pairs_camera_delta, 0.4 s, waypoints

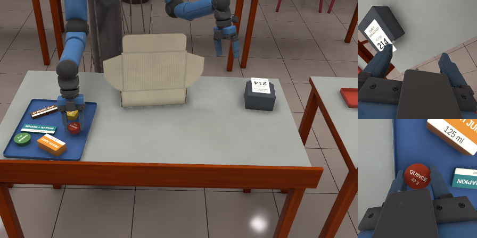R -401 30 1525, 2 94 34, -98 8 -18, 47. L 215 -288 1756, 17 90 40, -62 -22 75, 94. Base. Camera 1045, 5 -77 -63

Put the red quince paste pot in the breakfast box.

R: position x=+12 y=-78 z=-1 rotation rx=+0.0 ry=+0.2 rz=+0.2 grip=-2 | L: position x=+0 y=+0 z=+0 | base forward=+0 left=+0 turn_left=+0.0
